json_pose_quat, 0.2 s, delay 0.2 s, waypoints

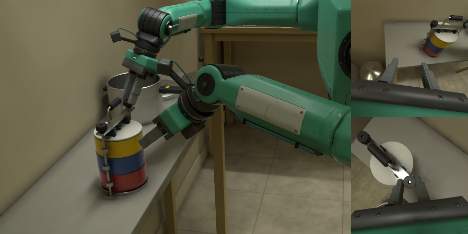R 651 22 216, 36 30 -88, 64 -77 0, 26. L 524 349 262, 69 -34 -64, -43 -90 1, 49. Base. Camera 328 1273 704, 15 -91 -39, -99 -13 -7
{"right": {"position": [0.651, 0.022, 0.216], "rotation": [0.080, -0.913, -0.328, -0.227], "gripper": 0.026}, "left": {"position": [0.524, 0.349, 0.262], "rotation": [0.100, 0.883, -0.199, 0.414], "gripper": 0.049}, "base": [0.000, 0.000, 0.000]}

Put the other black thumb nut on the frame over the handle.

{"right": {"position": [0.651, 0.022, 0.212], "gripper": 0.020}, "left": {"position": [0.524, 0.348, 0.262], "rotation": [0.099, 0.883, -0.199, 0.414]}}
